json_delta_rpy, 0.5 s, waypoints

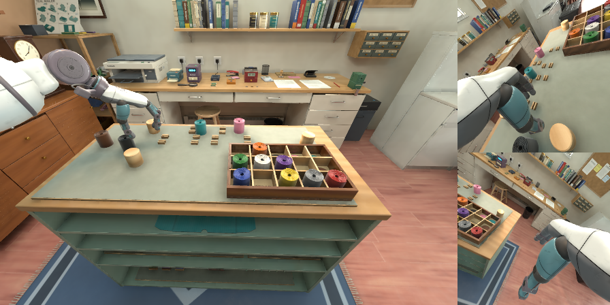R 511 -557 336, 0 0 -100, 100 0 0, 119, tips 21 -14 152, 30 130 154, 6 130 155. L 782 353 120, 3 -2 -100, -73 69 -3, 68, tips 21 -13 153, 30 -102 155, 6 -102 155. Base. Head 4 38. Camera 262 6 432, 79 6 -61, 7 -100 0

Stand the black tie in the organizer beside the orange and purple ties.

{"right": {"position": {"x": -0.1, "y": 0.1, "z": 0.2}, "thumb": {"thumb_x": -0.1, "thumb_y": 0.1, "thumb_z": 0.0}, "index": {"index_x": 0.0, "index_y": -0.1, "index_z": 0.0}}, "left": {"position": {"x": 20.9, "y": 98.3, "z": -16.9}, "rotation": {"roll": 0.0, "pitch": 0.2, "yaw": 0.9}, "grip": 0.57, "thumb": {"thumb_x": -0.1, "thumb_y": -0.1, "thumb_z": 0.0}, "index": {"index_x": 0.0, "index_y": 0.2, "index_z": 0.0}, "middle": {"middle_x": 0.0, "middle_y": -0.1, "middle_z": 0.0}}, "base": {"forward": 0.0, "left": 0.1, "turn_left": 0.0}, "head": {"pan": -0.2, "tilt": 0.0}}
